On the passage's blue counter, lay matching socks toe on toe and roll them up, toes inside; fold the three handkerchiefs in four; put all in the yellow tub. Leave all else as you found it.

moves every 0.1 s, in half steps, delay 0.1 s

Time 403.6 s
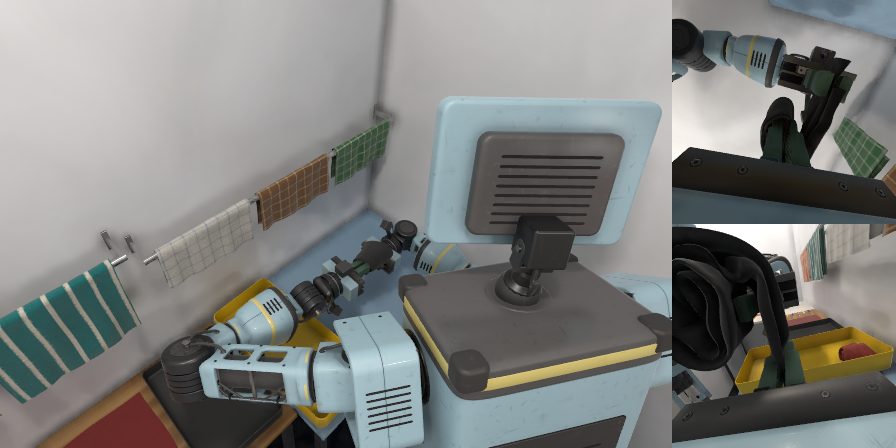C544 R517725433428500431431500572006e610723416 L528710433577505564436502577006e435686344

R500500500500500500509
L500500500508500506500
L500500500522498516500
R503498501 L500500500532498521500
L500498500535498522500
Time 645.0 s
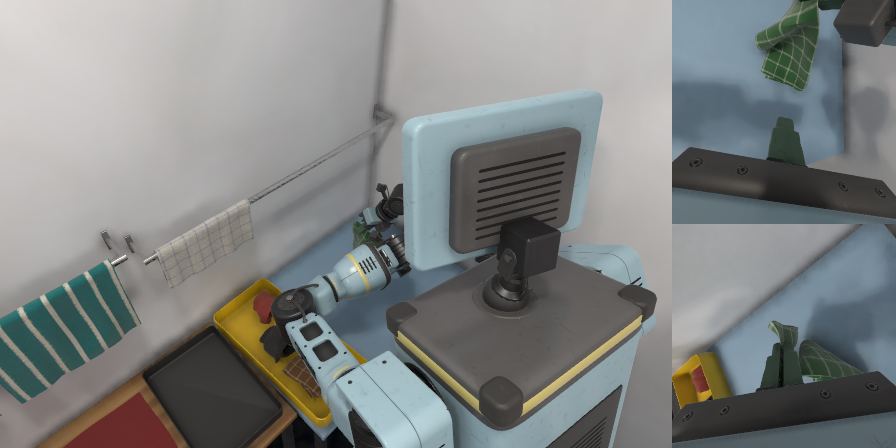C544 R524740492451584524582535545002e616717444 L546740451505587548585471545000e481697380

R498466482501502502500 L488502460490522514505
R500466481 L489504461489522512500
R501468478501502502500 L489504461487522513500
R501470478 L490504463488520515500
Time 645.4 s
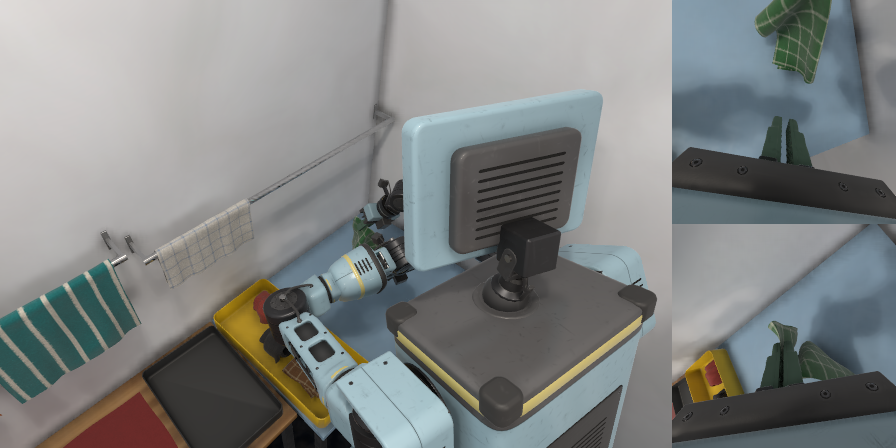C544 R523732488450583526582536544002e616716445 L543741443503591541593482532008e477695378

R501472478503502501500 L492504465490522514505
R501474478 L491504467490522514500
R502478474501502504500 L493504467490522514500
R503480472499502504500 L494506468487520513500e497482505
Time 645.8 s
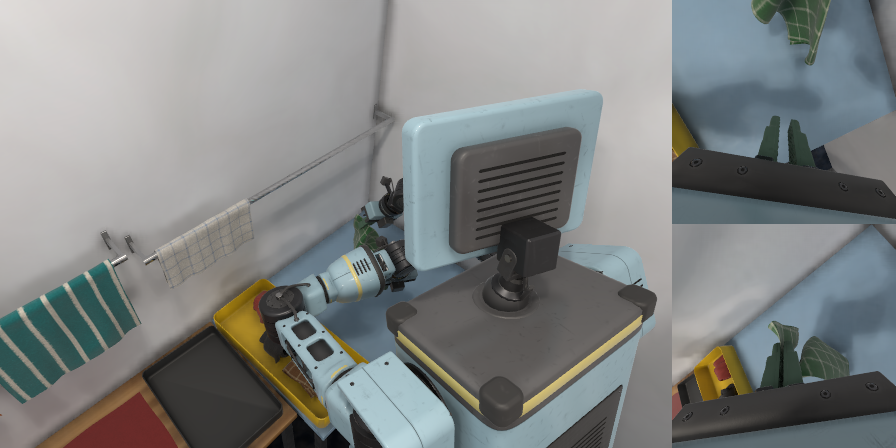C544 R524726483449582527582537544002e617716445 L541741435500594534598494517013e475692378

R505482471497502505500 L497506472490522514505
R504482469497504505500 L498504475495524516500
R507482464 L500506475500526519503
R508482461499504503500 L500508475502526518500
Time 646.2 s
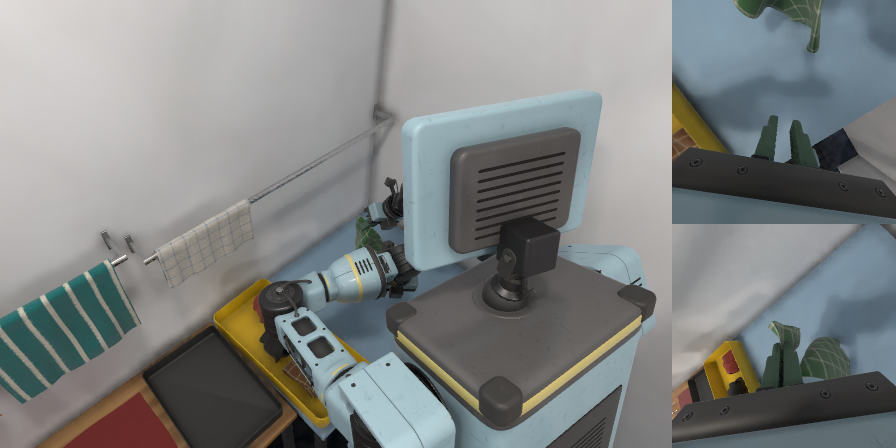C544 R524722478447580528582540542002e618717445 L540743429495596528600504502018e475689379

R510484461499504504500 L500510475503526520503
R511484458497504505500e504516488 L498510475503526520500
R513484458497502505500 L501512477505526520503
R511486458497502505500 L501514477504526518500
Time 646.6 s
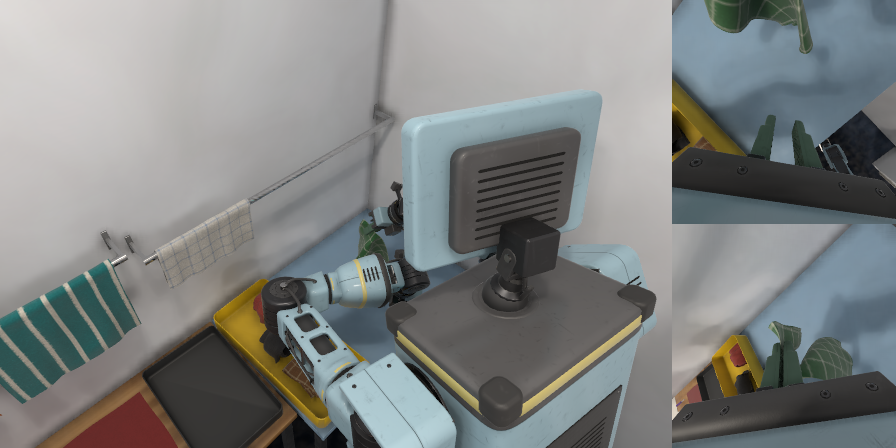C544 R527718468445578529582543539002e619719443 L540745423486594532596521481024e476687380

R511488458499504503500 L501516477502526518503
R512488460499504503500 L499516477503526520500
R511490463499504504500 L499516477503526520503
R512492466497504505500 L501518478503528520500
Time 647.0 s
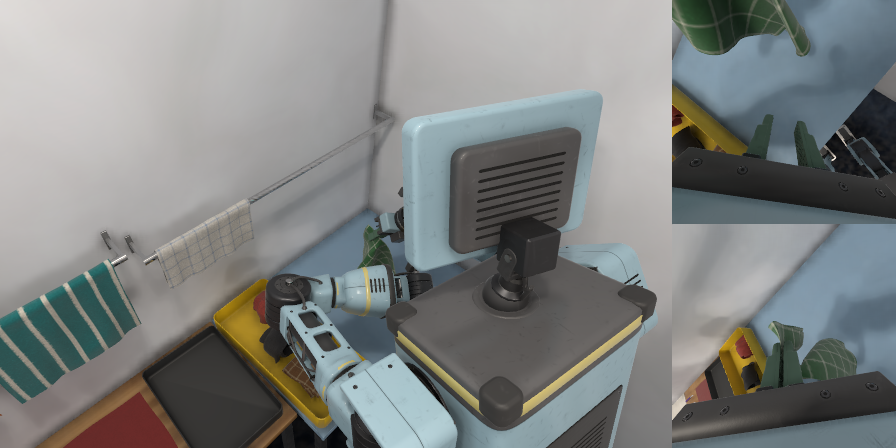C544 R529715459444577529581546536002e620721442 L540748418480590538587534464030e477686381

R511494469497504505500 L502518480503528520503e517490511
R510496473 L502520480503526520500e517490513
R507496478499502503500 L502522482502526518503
R506500481499502503500 L504522482502526518500
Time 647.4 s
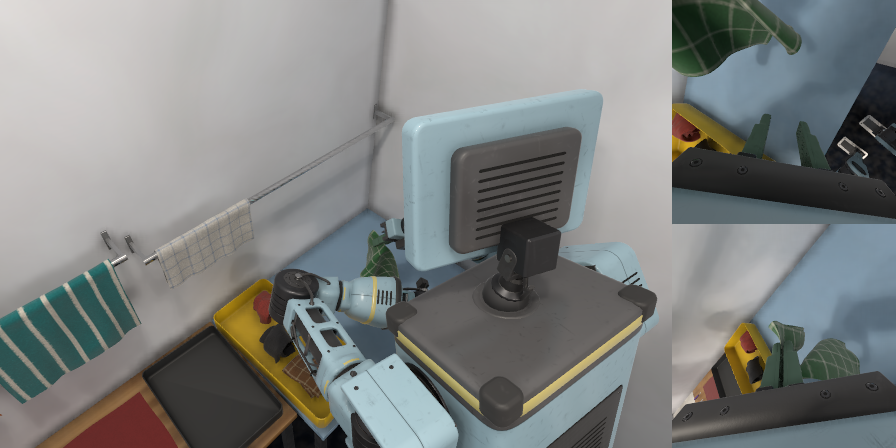C544 R532714452442576530581549534002e621723440 L541752414475586544571547449036e480684384

R506500485 L505522484505526520503
R506504487 L506524485505526520500
R506506487 L506524485503526520503
R505508490 L506524487503526520500
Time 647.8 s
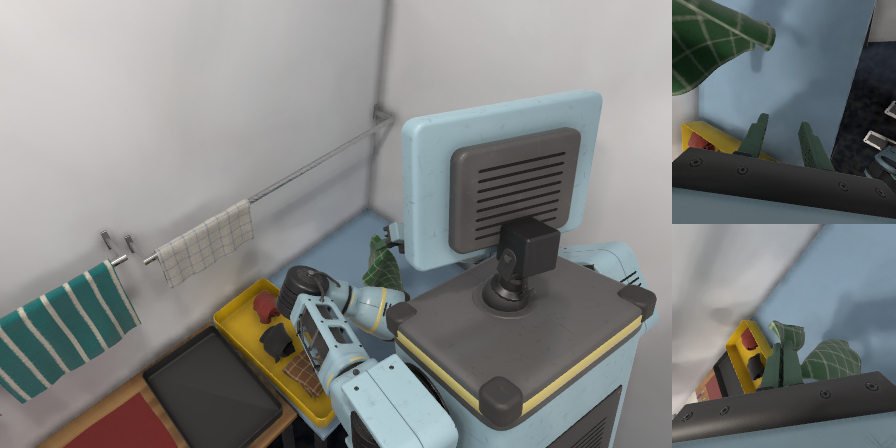C544 R533714449441575530580550533002e622725439 L542757410472581552553558438042e485685386

R504506492 L507524489502526518500
R503504497 L504516492501516510500
hold
hold
